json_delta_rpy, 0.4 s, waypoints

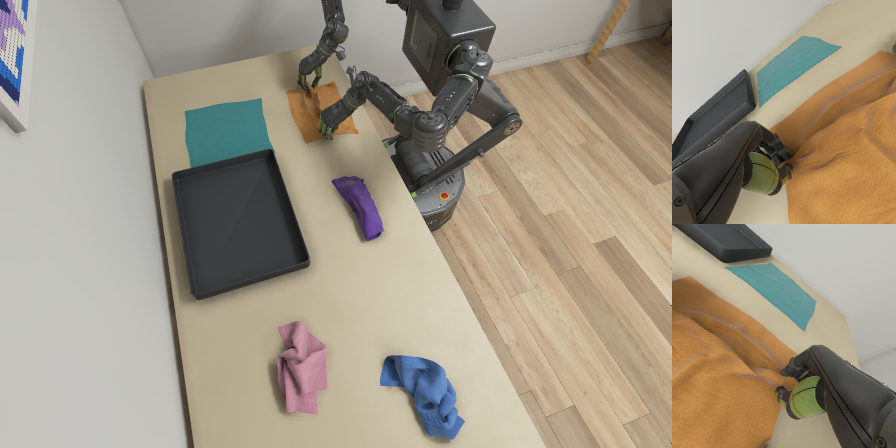R 465 -122 793, 2 5 -100, 100 0 2, 0, tips 16 45 121, 20 58 124, 4 60 123, -12 58 122, -27 60 109. L 466 111 794, 3 -4 -100, -100 3 -3, 2, tips 16 -43 122, 21 -59 124, 4 -61 124, -13 -59 122, -28 -60 109. Base. Camera 789 1081 1835, -17 -49 -85, -95 33 0

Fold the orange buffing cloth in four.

{"right": {"position": {"x": -2.3, "y": -0.7, "z": -2.9}, "rotation": {"roll": -0.1, "pitch": 0.3, "yaw": 0.9}, "thumb": {"thumb_x": 1.1, "thumb_y": 8.0, "thumb_z": -3.0}, "index": {"index_x": 0.2, "index_y": -7.5, "index_z": -1.9}, "middle": {"middle_x": 0.0, "middle_y": -1.5, "middle_z": 0.0}, "ring": {"ring_x": 0.0, "ring_y": -1.6, "ring_z": 0.0}, "little": {"little_x": 0.0, "little_y": -0.1, "little_z": 0.0}}, "left": {"position": {"x": -2.0, "y": 1.0, "z": -3.1}, "rotation": {"roll": 0.1, "pitch": 0.4, "yaw": 0.0}, "grip": 0.00, "thumb": {"thumb_x": 1.1, "thumb_y": -12.1, "thumb_z": -4.7}, "index": {"index_x": -0.6, "index_y": 9.0, "index_z": -2.7}, "middle": {"middle_x": 0.0, "middle_y": 3.3, "middle_z": -0.8}, "ring": {"ring_x": 0.0, "ring_y": 2.0, "ring_z": 0.0}, "little": {"little_x": 1.0, "little_y": 2.6, "little_z": 0.0}}, "base": {"forward": 0.0, "left": -0.2, "turn_left": 0.0}}
